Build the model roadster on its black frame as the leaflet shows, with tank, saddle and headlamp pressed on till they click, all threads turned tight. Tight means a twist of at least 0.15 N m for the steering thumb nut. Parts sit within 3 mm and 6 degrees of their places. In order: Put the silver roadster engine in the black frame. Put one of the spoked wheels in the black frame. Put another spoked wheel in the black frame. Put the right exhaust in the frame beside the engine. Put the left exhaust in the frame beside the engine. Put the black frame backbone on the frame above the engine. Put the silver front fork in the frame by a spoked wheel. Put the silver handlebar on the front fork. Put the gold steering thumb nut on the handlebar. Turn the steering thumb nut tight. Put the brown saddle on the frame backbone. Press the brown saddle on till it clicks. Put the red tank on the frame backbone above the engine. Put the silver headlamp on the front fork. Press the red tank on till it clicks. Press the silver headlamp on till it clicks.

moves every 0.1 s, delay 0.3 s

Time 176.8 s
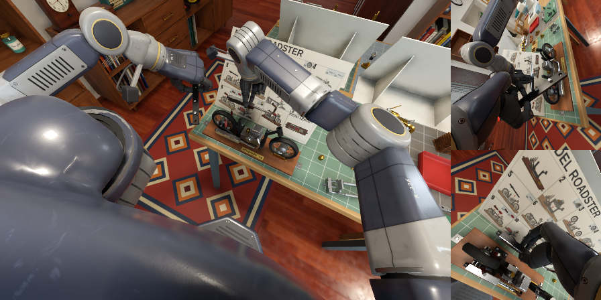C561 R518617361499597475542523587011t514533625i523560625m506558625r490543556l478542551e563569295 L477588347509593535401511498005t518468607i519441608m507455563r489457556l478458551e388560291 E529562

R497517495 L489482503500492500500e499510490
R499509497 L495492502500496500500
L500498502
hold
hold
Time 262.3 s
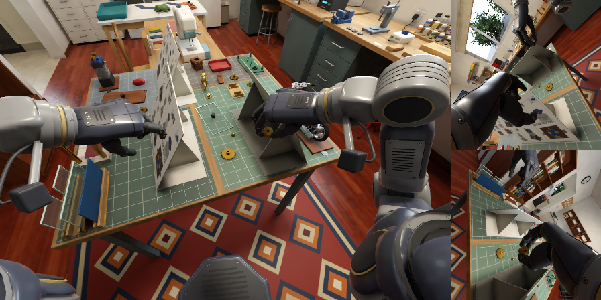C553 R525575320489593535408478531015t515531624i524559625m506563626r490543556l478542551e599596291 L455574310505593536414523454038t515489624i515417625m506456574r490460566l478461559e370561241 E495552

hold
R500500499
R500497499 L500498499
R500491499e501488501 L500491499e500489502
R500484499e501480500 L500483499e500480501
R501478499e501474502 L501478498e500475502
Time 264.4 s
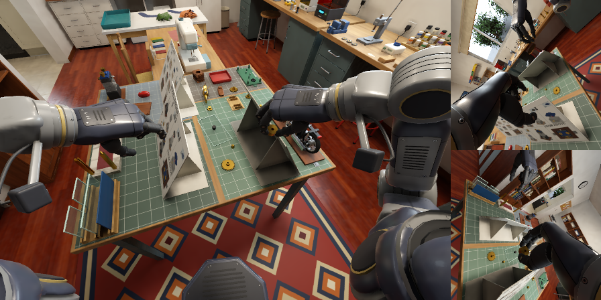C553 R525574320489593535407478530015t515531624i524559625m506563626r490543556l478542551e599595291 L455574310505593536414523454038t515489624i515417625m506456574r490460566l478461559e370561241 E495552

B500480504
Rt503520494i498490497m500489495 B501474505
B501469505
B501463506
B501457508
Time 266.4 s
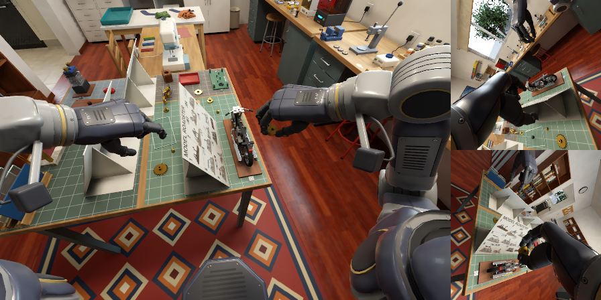C553 R525574320489593535407478530015t517531625i524559626m507562625r490543556l478542551e599595291 L455574310505593536414523454038t515489624i515417625m506456574r490460566l478461559e370561241 E495552

B502443510
B501447510
B501451509
B501456508
B501461507
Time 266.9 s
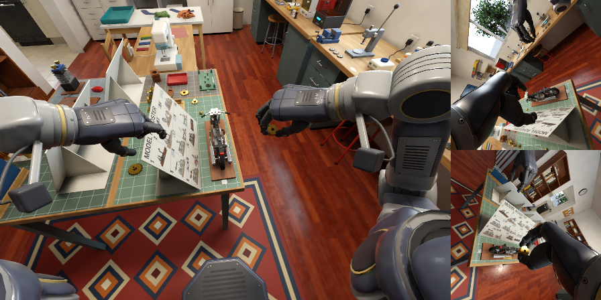C553 R525574320489593535407477530015t516531625i524559626m507562625r490543556l478542551e601595291 L455574310505593536414522454038t515489624i515417625m506456574r490460566l478461559e372561241 E495552

B501467506
B501472505
B501478504
B500485503
B500491502
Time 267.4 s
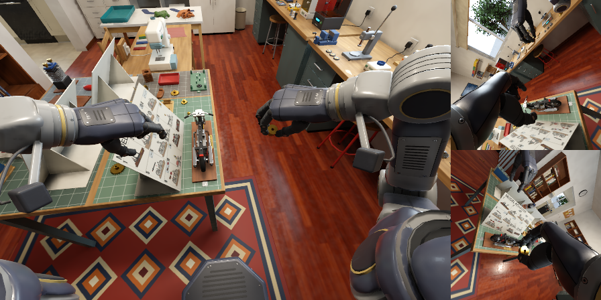C553 R525574320489593535407477530015t516531625i524559626m507562625r490543556l478542551e599595291 L455574310505593536414522454038t515489624i515417625m506456574r490460566l478461559e369561241 E495552

hold
B500497505
B500493511
B500487518
B500482524
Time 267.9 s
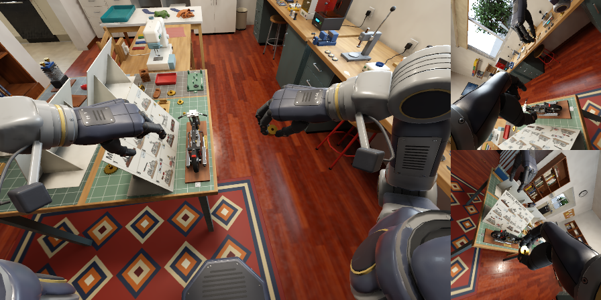C553 R525574320489593535407477530015t516531625i524559626m507562625r490543556l478542551e599595291 L455574310505593536414522454038t515489624i515417625m506456574r490460566l478461559e369561241 E495552

B501477530
B501473537
B501469543
B502465549
B502461554
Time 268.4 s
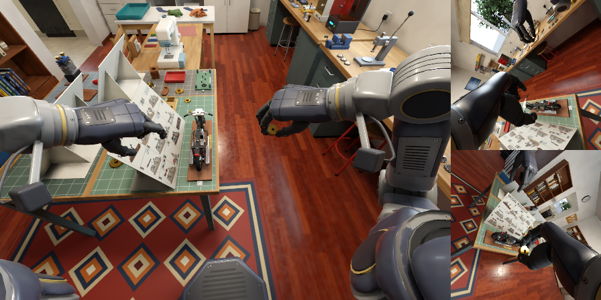C553 R526574320489593535407478530015t516531625i524559626m507562625r490543556l478542551e600595293 L456574310505593536414523454038t515489624i515417625m506456574r490460566l478461559e371561240 E495552

B502458559
B503454563
B503451567
B503448571
B504446575
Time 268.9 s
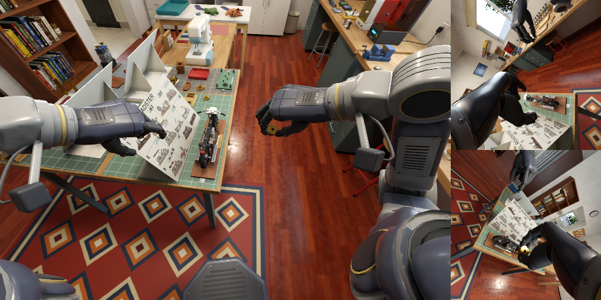C553 R525574320489593535407478530015t516531625i524559626m507562625r490543556l478542551e601595294 L456574310505593536414523454038t515489624i515417625m506456574r490460566l478461559e373561239 E495552

B504444578
B504443580
B504442581
B505440583
B505440583
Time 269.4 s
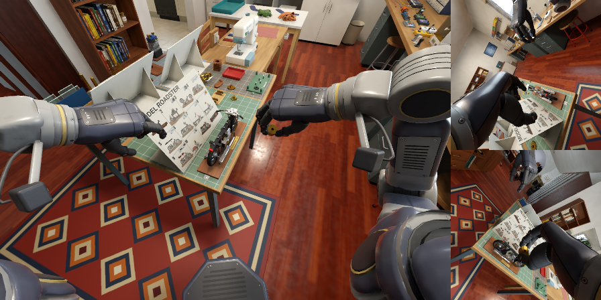C553 R525574320489593535407478530015t516531625i524559626m507562625r490543556l478542551e600595291 L455574311505593536414523454038t515489624i515417625m506456574r490460566l478461559e370561242 E495552

B505440583
B505441583
B504441582
B504442580
B504444577
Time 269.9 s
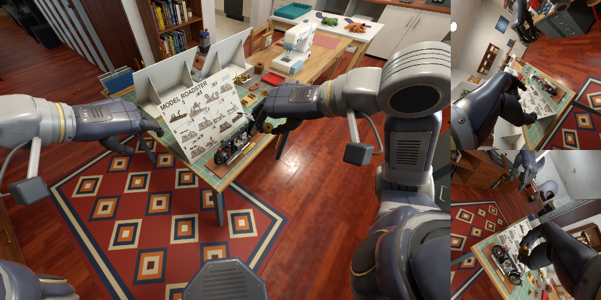C552 R523574322489593535407478530015t516531625i524559626m507562625r490543556l478542551e595594296 L453574313505593536414523454038t515489624i515417625m506456574r490460566l478461559e367563244 E495552

B503446574
B503449572
Rt500520493 B504451569
B504453564
B503456560
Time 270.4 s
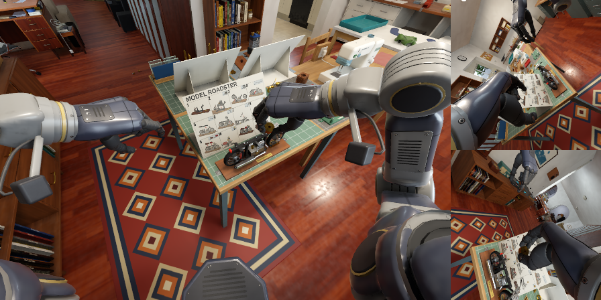C552 R524573324489593536407478530015t516531625i524559626m507562625r490543556l478542551e598594299 L454574314505593537414523454038t515489624i515417625m506456574r490460566l478461559e369562249 E495552

B502460555
B501465550
B501469544
B501473538
B500477531
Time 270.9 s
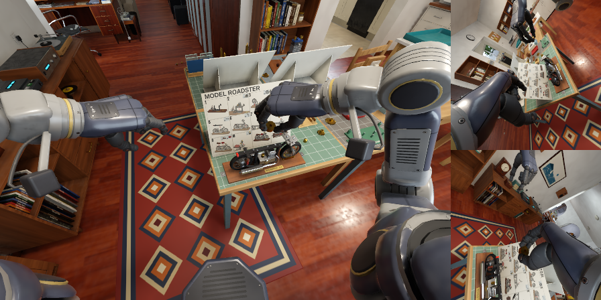C552 R525574324489593535407477530015t515531624i524559626m507562625r490543556l478542551e598595299 L455574315505593536414522454038t515489624i515417625m506456574r490460566l478461559e370561247 E495552

B500482525
B501486519
B500491512
B500496505
B502495504
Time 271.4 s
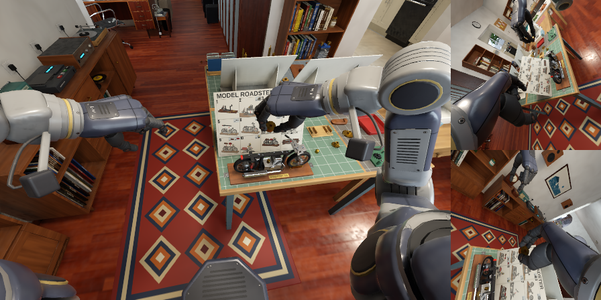C552 R525574325489593535407477530015t515531624i524559626m507562625r490543556l478542551e598595298 L455574315505593536414522454038t515489624i515417625m506456574r490460566l478461559e369561249 E495552

B505487510
B509475518
B514465526
B518456532
Rt502521493m499490496 B520449537
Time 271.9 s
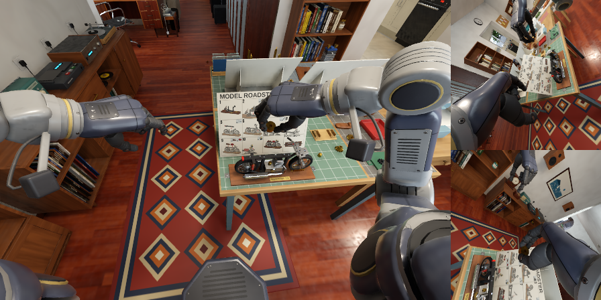C552 R525573325490593535407478530015t515531624i524559626m507562625r490543556l478542551e601595300 L455574315505593537414523454038t515489624i515417625m506456574r490460566l478461559e373561250 E495552

B522444541
B524442543
B524441544
B523443542
B521448539
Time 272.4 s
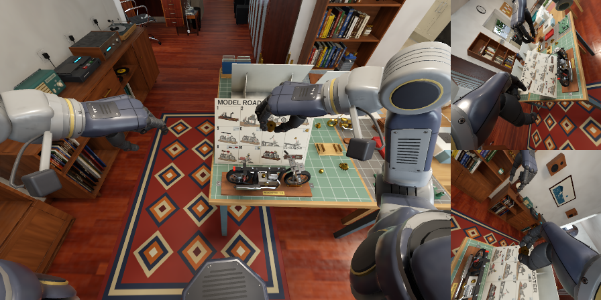C552 R525574325489593535407477530015t515531624i524559626m506562625r490543556l478542551e600595301 L455574315505593536414522454038t515489624i515417625m506456574r490460566l478461559e372561250 E495552

B518454534
B515462528
B511471521
B509481516
B505492508
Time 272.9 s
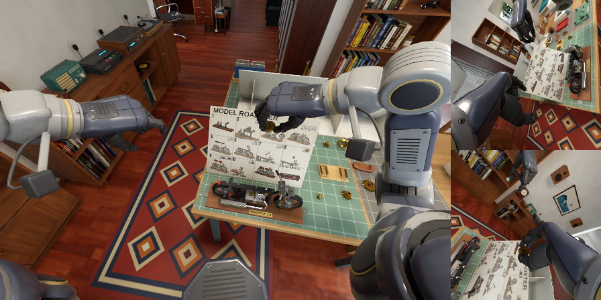C552 R525574324489593535407477530015t515531624i524559626m506562625r490543556l478542551e597595297 L455574315505593536414522454038t515489624i515417625m506456574r490460566l478461559e368561249 E495552

hold
hold
hold
hold
hold
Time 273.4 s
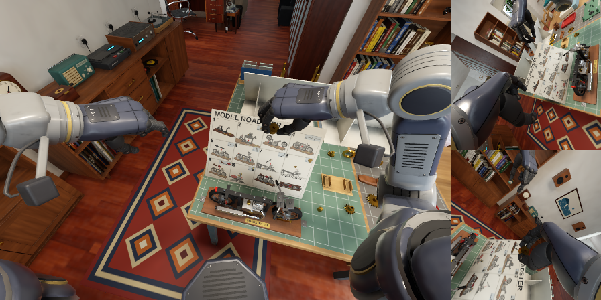C552 R527573322489593535407478530015t515531624i524559626m506562625r490543556l478542551e602596292 L457574312505593536414523454038t515489624i515417625m506456574r490460566l478461559e372559246 E495552

hold
hold
hold
hold
R503511499498495495500
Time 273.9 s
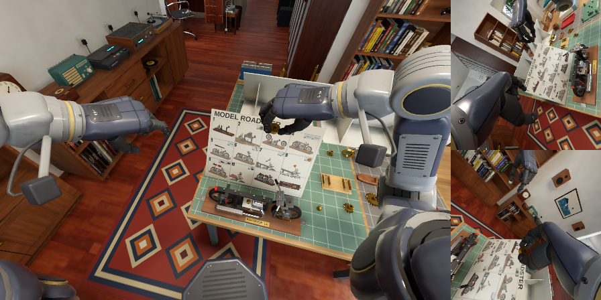C552 R528574322489593535407478530015t515531624i524559626m506562625r490543556l478542551e602596292 L458574313505593536414523454038t515489624i515417625m506456574r490460566l478461559e373559247 E495552

R504521496495490490500e506487503
R505529494492485486500e511481502
R506535492490482483500e513476503
R506539491489480482500e512472504
R506539490487479482500e509472508
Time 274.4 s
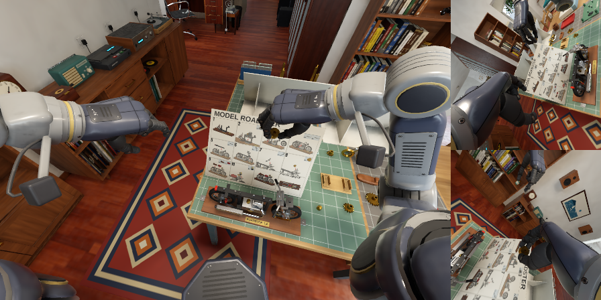C552 R529579320495595530403488521015t515531624i524559626m506562625r490543556l478542551e605594291 L458574313505593537414523454038t515489624i515417625m506456574r490460566l478461559e373559247 E495552

R506539490486479483500e503472513
R505539491485479485500e500471516
R505540491484479486500e494479519
R506540491483480487500e489485521
R509540492486485490500e491488515
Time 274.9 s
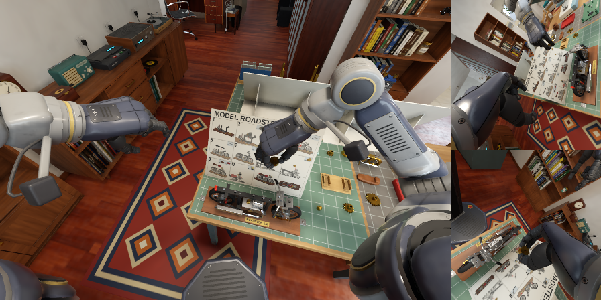C552 R532598314518598512403520485015t515531624i524559626m506562625r490543556l478542551e609584292 L458574313505593537414523454038t515489624i515417625m506456574r490460566l478461559e372559247 E495552

R512539493490489493500e494499507
R512532495494494497500e497508500
R510523498e501507496
R506513500
hold
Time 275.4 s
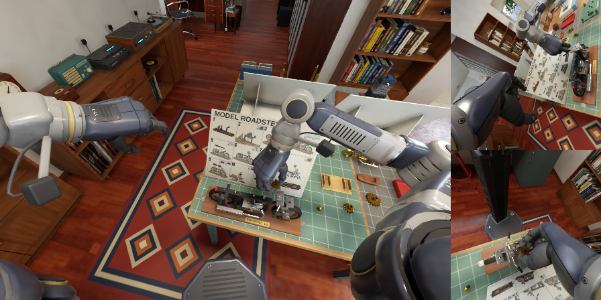C552 R537620307538592494420530449015t515531624i524559626m506562625r490543556l478542551e607579297 L458574312505593536414523454038t515489624i515417625m506456574r490460566l478461559e373559247 E495552

hold
hold
Rt503521492
R501502502
R502503503
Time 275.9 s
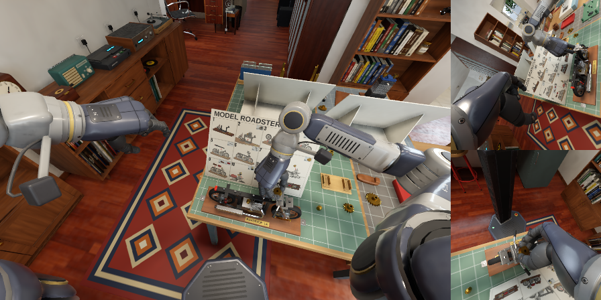C552 R539625307539592493420529447015t515531624i524559626m506562625r490543556l478542551e608581295 L458574312505593537414523454038t515489624i515417625m506456574r490460566l478461559e373559247 E495552

R502503504
Rt502520493i497489496
hold
hold
R500502500497501500500
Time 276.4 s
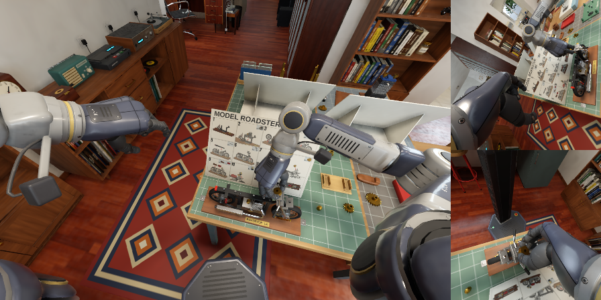C552 R539626307538592493420529447015t516531624i524559626m506562625r490543556l478542551e608581295 L458574312505593537414523454038t515489624i515417625m506456574r490460566l478461559e372559247 E495552

R500502499494502499500
R501502500
R502502501499501500500
R502504501
R502505501
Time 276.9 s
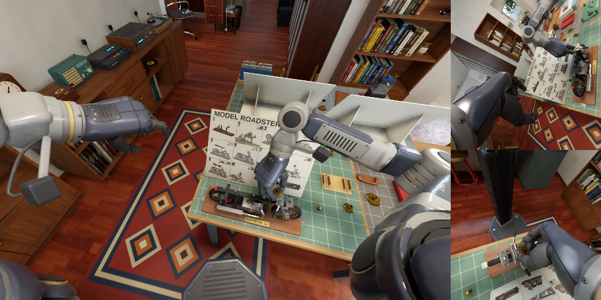C552 R539626307539591489420528447015t516531624i523559626m506562625r490543556l478542551e607582296 L458574312505593537414523454038t515489624i515417625m506456574r490460566l478461559e373559247 E495552

R502504501
R503504502
R503505502
R503506501
Rt501520494
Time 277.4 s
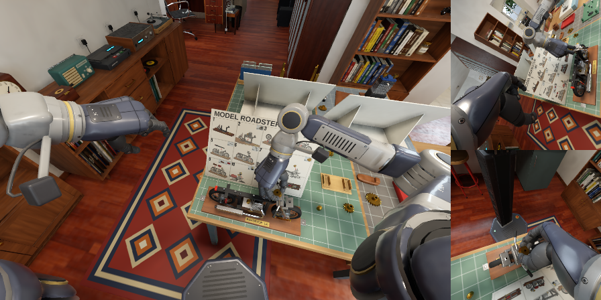C552 R539627306539591488419527447015t516531624i523559626m506562625r490543556l478542551e607583295 L458574312505593537414523454038t515489624i515417625m506456574r490460566l478461559e373559247 E495552

hold
hold
R501503502505512499500
R501503501511526497500
R501503501517537496500e517497477
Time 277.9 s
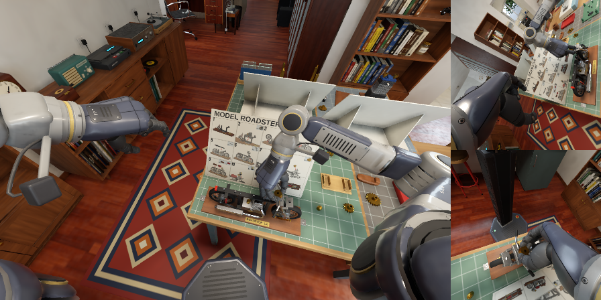C552 R540628306539591488419527447015t516531624i523559626m506562625r490543556l478542551e608583295 L458574312505593537414523454038t515489624i515417625m506456574r490460566l478461559e373559247 E495552

R501503501520544496500
R500503502522547496500
R500504503522548495500
R500504503522549495500
R501503503522549495500
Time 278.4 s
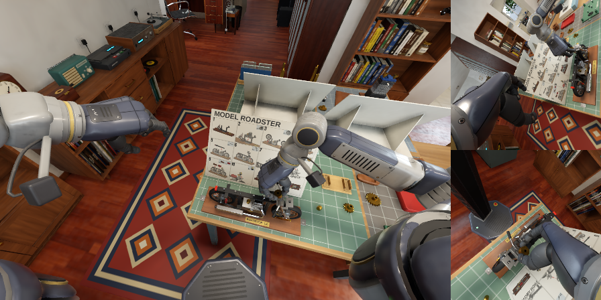C552 R540629306539592489409540511015t515531624i523559626m506562625r490543556l478542551e616583282 L458574313505593537414523454038t515489624i515417625m506456574r490460566l478461559e373559248 E495552

R501503504522548496500
R502503504522546496500
R502503503518538496500e452503555
R501503503513528497500e453462564
R502502503510519497500e457451557
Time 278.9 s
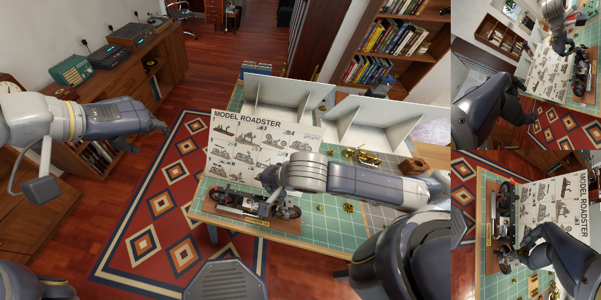C552 R539629307539592492461525589015t515531625i523558626m506562625r490543556l478542551e607590292 L458574313505593537414523454038t515489624i515417625m506456574r490460566l478461559e373559248 E495552

R502502503505510499500e469474531
hold
hold
R503502502500500500500
R503502502499500499500t501512497i499495499m500494498
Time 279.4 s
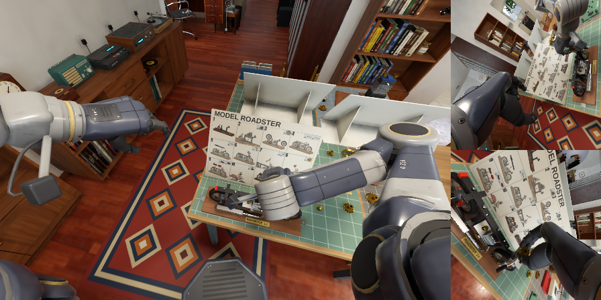C552 R539629307540591493499508600015t514531625i523558626m506562625r490543556l478542551e595575310 L458574313505593537414523454038t515489624i515417625m506456574r490460566l478461559e373559247 E495552

R504502502497499499500t500501500i500499500m500499500e491495507
R504502502495495500500t500499500i500501500m500501500e497489504
R504502502493489501500t500498500i500502500m500503500e506488498 L503501502
R504502502489479502500t500497500i500504500m500504500e519484488
R503502501484466504500t500495499i500509499m500506499r500499502l500499501e533477473
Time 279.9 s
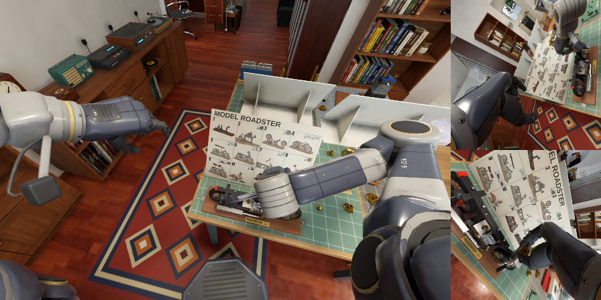C552 R539629307541591491497511599017t515529625i523559626m506563626r490543556l478542551e596571310 L458574313505593537414523454038t515489624i515417625m506456574r490460566l478461559e373559247 E495552

R502502501481458505500i500509499m500503500r500498504l500498504
R502502501480457505500t500498500i500505500r500497505l501497504
R501501502481458506500t500501500i500501500r500499506l501499505
R500501503481459506500
R500502503481459506500r500500504l500500502
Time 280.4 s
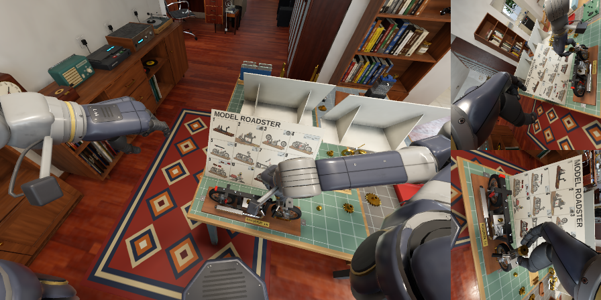C552 R540629307542590490446534577030t515524624i523569625m506569625r490542558l478540553e613560293 L458574313505593537414523454038t515489624i515417625m506456574r490460566l478461559e372559248 E495552

R500501503480457506500l500500502
R501501502479455506500r500500502
R501502501479453506500l500500502
R501502501479453505500r500500501
R501501502478453505500e466507538
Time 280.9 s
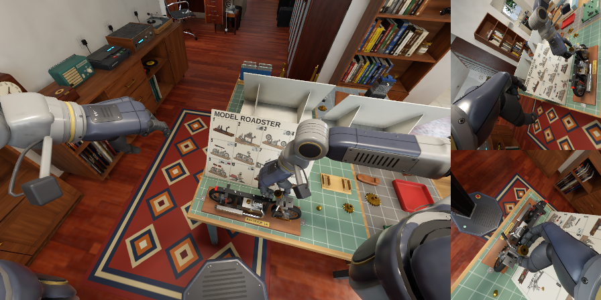C552 R540629307542590490409542500028t515525624i523568625m506568626r490540565l478539558e614561292 L458574313505593536414523454038t515489624i515417625m506456574r490460566l478461559e373559248 E495552

R501501502478453505500e462501538
R501502502479453505500l501500500
R501502502479453505500e454491534
R501502501481459505500e451474532
R501502502485467504500e455470524
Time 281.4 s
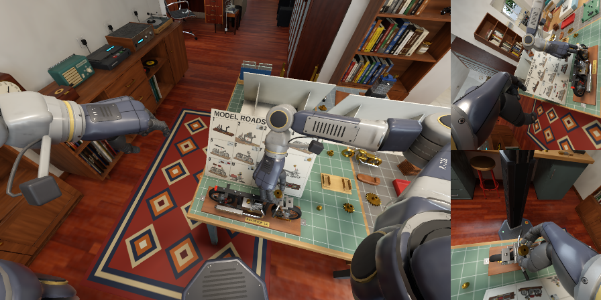C552 R540628307541591490440519422028t515525624i523568625m506568626r490541566l478539559e602565306 L458574312505593537414523454038t515489624i515417625m506456574r490460566l478461559e372559247 E495552

R501502501490479502500e470481514
hold
hold
R502502502500500500500
Rt500501500i500499500m501497499
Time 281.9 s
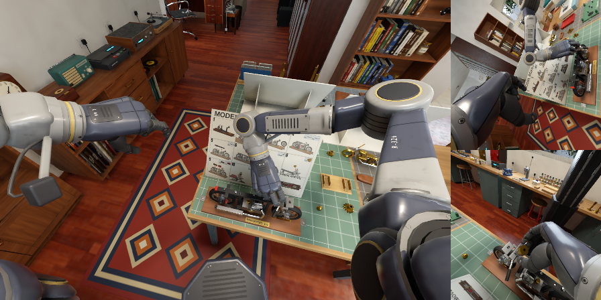C552 R540629307541590490504487401028t515525624i523568625m506568626r490541566l479539559e581558319 L458575312505593537414523454038t515489624i515417625m506456574r490460566l478461559e373559247 E495552

Rt500505500i500495500m501494499
hold
Rt500504500i500495500m500495500
Rt500499500i500495500m500501500
Ri500495500
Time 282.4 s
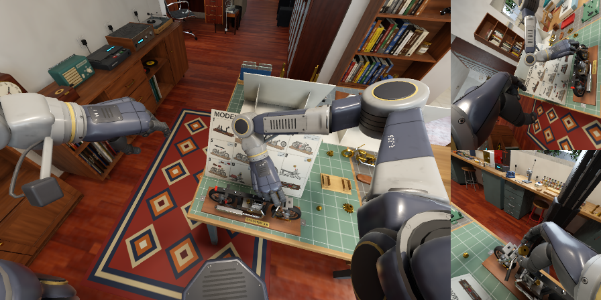C552 R540629307541590490504487401023t515528624i523566625m507565625r490541566l479539559e581558319 L458575312505593537414523454038t515489624i515417625m506456574r490460566l478461559e373559247 E495552

Rt500503500i500499500m499498500
Rt501511497i499497498m499494498r500500499l500500499
Rt501515496i499495497m499492497r500500497l500500497
R501502502504509500500t501512497i499494498m500494498
R502502502510521498500t501512496i499493498m500493497r500500497e514489493
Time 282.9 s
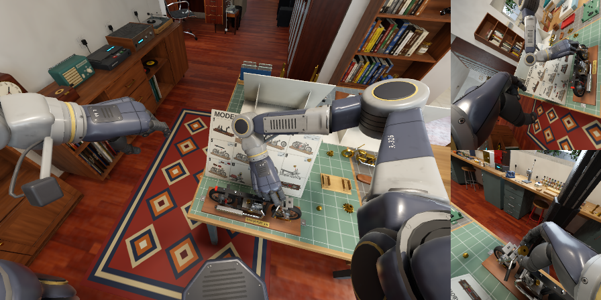C552 R540629307541590490504487401020t515528625i524562626m506564625r490541566l479539559e581558319 L458575312505593537414523454038t515489624i515417625m506456574r490460566l478461559e373559247 E495552

R502502502515532497500t501513496r500500497l501501498
R502502502519541496500i499493498m500492497l501501498e532480480
R502502502520545496500t501515496i499492498m500491497r500500497l501501498
R501502502521546495500t501517494i499491497m500490496r500500497l500500498e530473473
R501502502521546495500t502518494m499490496l500500498
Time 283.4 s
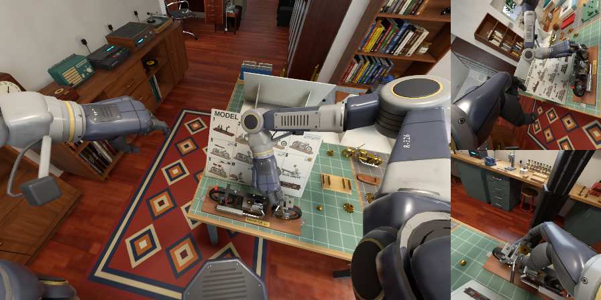C552 R540629307541591491468505405017t515531624i523562625m506563625r490540561l479540555e592552313 L458574312505593537414523454038t515489624i515417625m506456574r490460566l478461559e373559248 E495552

R502503502521546495500r500501497l500500498e530488468
R502502502520545496500l500501498e529501468
R502502502520543496500e521502474
R502502502519541496500e511497483
R501502502518539496500r499501499e507504492
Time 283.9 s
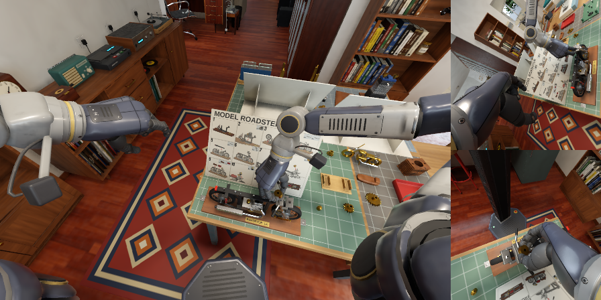C552 R540629307542590490412538472016t515531624i524561625m506563625r490541558l479540552e610546296 L458574313505593537414523454038t515489624i515417625m506456574r490460566l478461559e373559248 E495552

R501502502518538496500e501513502
R502502502517539496500
R502502503517539496500
R501502503518540495500
R501502503519541495500
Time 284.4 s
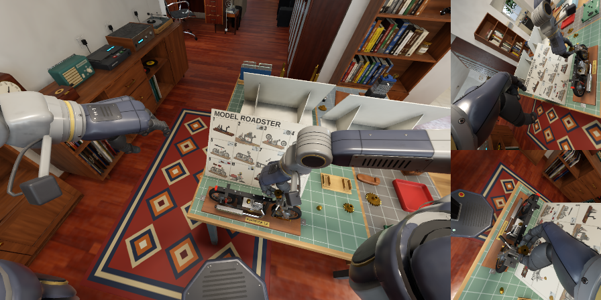C552 R540629307541590490425540552016t515531624i524561625m506563625r490542556l478541551e614550291 L458574313505593537414523454038t515489624i515417625m506456574r490460566l478461559e373559248 E495552

R501502503518539496500e448525551
R502502502516534496500e441510547
R502502502511524496500e447498536
R501502502505511498500
hold
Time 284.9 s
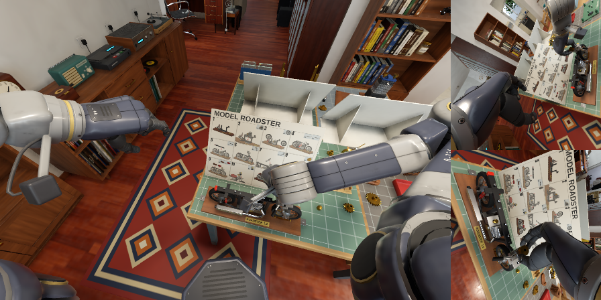C552 R540629307540591489485518597016t515531624i524561625m506563625r490542556l478541551e595557311 L458574313505593537414523454038t515489624i515417625m506456574r490460566l478461559e373558248 E495552

hold
hold
hold
R502502503499499499500t501513496i499494498m500492497r500501500e489495507
R502502503498496500500t500505499i500498499m500497499e490490504
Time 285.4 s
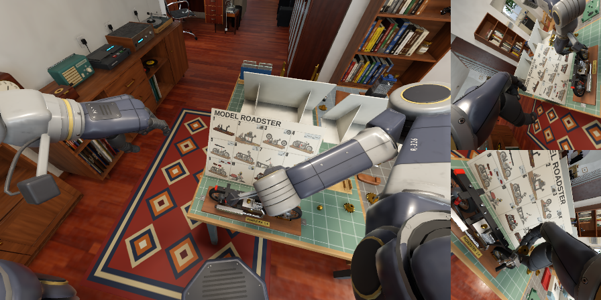C552 R540628307541591490501511599016t515531624i524561625m506563625r490542556l478541551e590556315 L458573313505593537414523454038t515489624i515417625m506456574r490460566l478461559e373558248 E495552

R502502502496490501500t500499500i500501500m500501500r500499500
R502501502492483502500t500499500i500503500m500503500r500499500
R502502502488475503500t500498500i500504500m500504500e523478482
R502502502485468504500t499498500
R502502502484465504500m500502500e533487467
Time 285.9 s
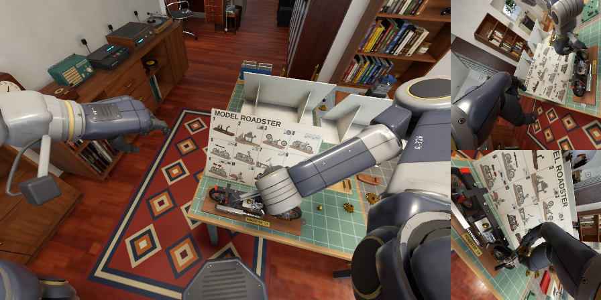C552 R540628307542590490490516598019t515529624i524562625m506564625r490542556l478541551e595551311 L458574313505593537414523454038t515489624i515417625m506456574r490460566l478461559e373559248 E495552

R502502501483465504500i500501500e533504467
R501502501484465505500t500499500i500502500m500501500r500499502l500498502
R501502502484465505500l501498503
R501501502484465505500i500502501r500501504l500499505e504499493
R500501502483464505500r500500504
